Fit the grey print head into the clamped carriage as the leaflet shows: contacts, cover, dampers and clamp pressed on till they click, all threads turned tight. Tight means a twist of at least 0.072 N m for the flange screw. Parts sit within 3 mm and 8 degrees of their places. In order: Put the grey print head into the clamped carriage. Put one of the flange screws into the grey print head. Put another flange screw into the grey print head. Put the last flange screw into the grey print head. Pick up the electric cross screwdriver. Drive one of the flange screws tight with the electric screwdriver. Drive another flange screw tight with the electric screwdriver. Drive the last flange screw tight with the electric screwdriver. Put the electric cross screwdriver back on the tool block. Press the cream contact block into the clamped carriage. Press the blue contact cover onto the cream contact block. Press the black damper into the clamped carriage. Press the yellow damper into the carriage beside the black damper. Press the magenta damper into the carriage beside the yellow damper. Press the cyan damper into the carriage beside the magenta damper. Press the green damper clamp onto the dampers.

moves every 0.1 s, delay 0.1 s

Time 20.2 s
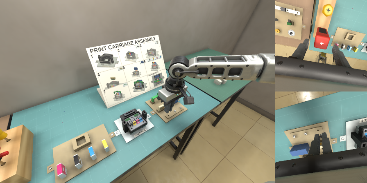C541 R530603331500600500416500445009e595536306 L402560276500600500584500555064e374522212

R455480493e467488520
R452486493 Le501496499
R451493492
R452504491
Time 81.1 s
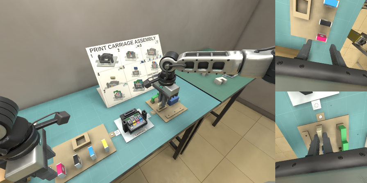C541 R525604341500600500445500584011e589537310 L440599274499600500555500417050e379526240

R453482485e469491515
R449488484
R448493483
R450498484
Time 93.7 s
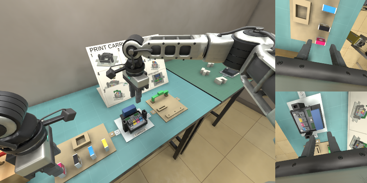C541 R500590337500600499445501583033e567532318 L444598277499600500555500417050e381526244

R541496531 L511502508
R541498531500500500497 L511503507
R541500531 L510504506500500499500
R541501531 L509505506
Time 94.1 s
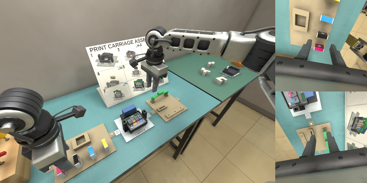C541 R518588351500600499445501583030e579532314 L449599280500600500555500417050e385526250

R541502531 L507506505
R541504531 L505507503
R541507530 L503506502
R539509529 L501505501
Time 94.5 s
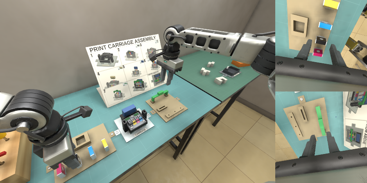C541 R538590366500600499445501583030e585534312 L452602282500600500555500417050e388527255

R532512523e501502499 L500503500
R522513516
R511508509 L500500500
hold
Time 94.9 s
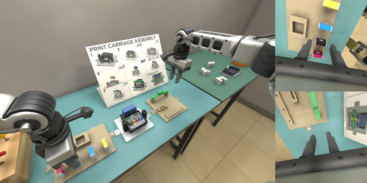C541 R549595374500600499445501583030e585536312 L452603282500600500555500417050e388528255

hold
hold
hold
L500512500
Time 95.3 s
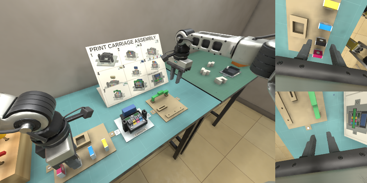C541 R549595374500600499445501583030e585536312 L452603282500600500555500417050e388528255

L500522500500501500500e504508506
L500518500e502506504
L501508500
hold
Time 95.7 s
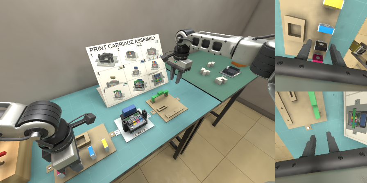C541 R549595374500600499445501583030e585536312 L452610282500600500554500416050e389531256

L500500500
L500500500500500500460
L500500500500500500460
L500500500500500500467
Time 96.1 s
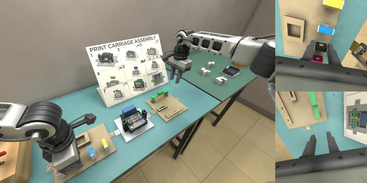C541 R549595374500600499445501583030e585536312 L452610282500600500554500416033e389531257

hold
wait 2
L501488500
L503475502
L511468510
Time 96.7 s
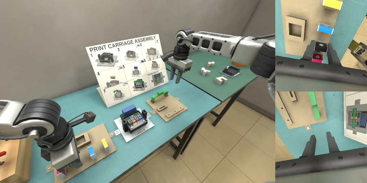C541 R549595374500600499445501583030e585536312 L453605282500600500554500416033e388528256

L520467518
L528470524
L533475527
L535481530
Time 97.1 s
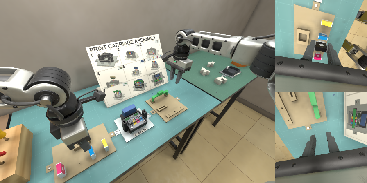C541 R549595374500600499445501583030e585536312 L464591292500600500554500416033e398522265

L536485531e537491525
L537488531500499500500
L537491532
L537495532
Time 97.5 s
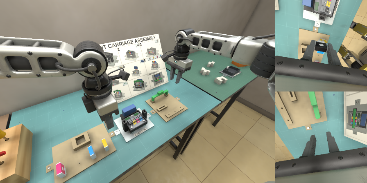C541 R549595374500600499445501583030e585535312 L480586306500600499555499417033e416520276

L536500531
L528507524
L518512515
L508510508
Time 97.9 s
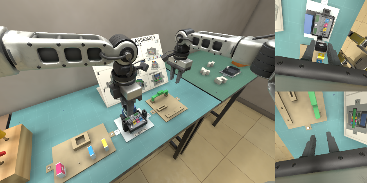C541 R549595374500600499445501583030e585535312 L492587316500600499555499417033e428522281

hold
hold
hold
hold
L500509499
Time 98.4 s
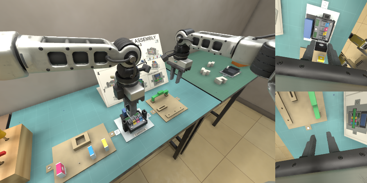C541 R549595374500600499445501583030e585535312 L493589317500600500555500417033e431524282

L500518499499500500500
L500520499
L500517500
L500514500
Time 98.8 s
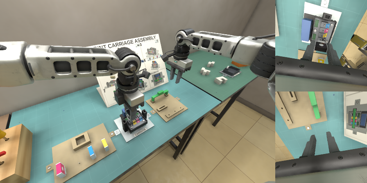C541 R549595374500600499445501583030e585535312 L493597317500600499555499417033e431528283

L500511500
L500509500
L500509500
hold
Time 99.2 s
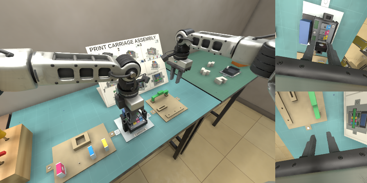C540 R549595374500600500445500583030e585536312 L493600318500600500555500417033e431529284

hold
L500505500
L500502500
L500500500
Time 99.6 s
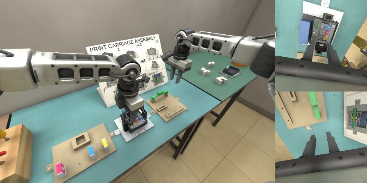C540 R549595374500600499445501583030e585536312 L493599317500600500555500417033e431529283

L500499500
hold
hold
L500498500499500500511
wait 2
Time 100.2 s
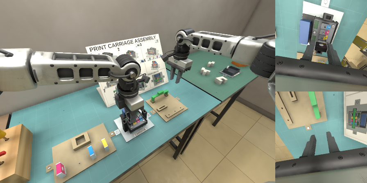C541 R549595374500600499445501583030e585535312 L493599317500600499555499417044e431529283

hold
hold
hold
L499488499
L497476497500500500503
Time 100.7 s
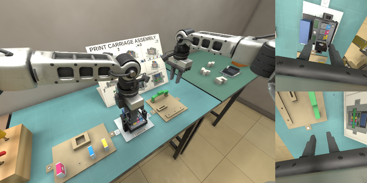C541 R549595374500600499445501583030e585535312 L493598317500600499555499417044e431529283

L487479486
L476490475
L470501470
L469509468500500500503e465495485
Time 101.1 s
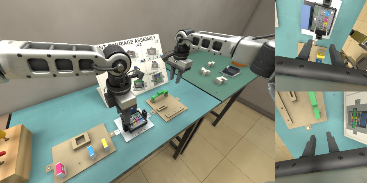C541 R549595374500600499445501583030e585535312 L484592308500600499555499416047e419524279

L471515469
L474519473
L481522480500500500500
L489520488
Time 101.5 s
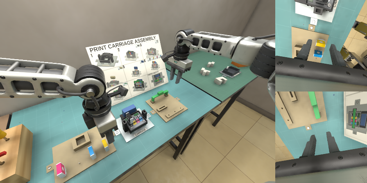C541 R549595374500600499445501583030e585536312 L474599297500600500555499416050e409524274

L495512495
L499504499
hold
hold
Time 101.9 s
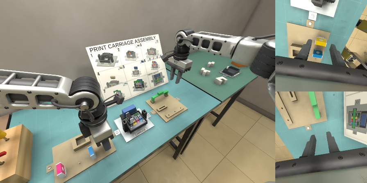C541 R549595374500600499445501583030e585536312 L472603295500600500555500416050e406527272

L500512501500501501500
L500522501
L500517500
L500507500
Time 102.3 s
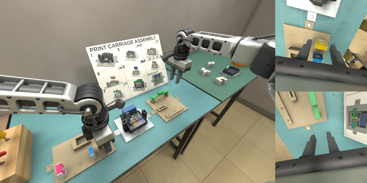C541 R549595374500600499445501583030e585536312 L472609295500600500554500416050e407530273

L501502500
hold
hold
L500500500500500500460
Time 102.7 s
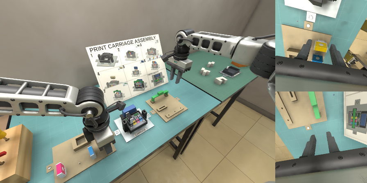C541 R549595374500600499445501583030e585536312 L472610295500600500554500416050e408531274

L500500500500500500460
L500500500500500500467
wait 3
L501487501
L503472504
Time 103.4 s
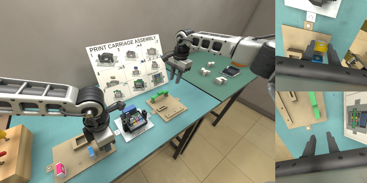C541 R549595374500600499445501583030e585536312 L472609295500600499554500416033e408530274

L511463511
L519460519
L527464526
L532471531
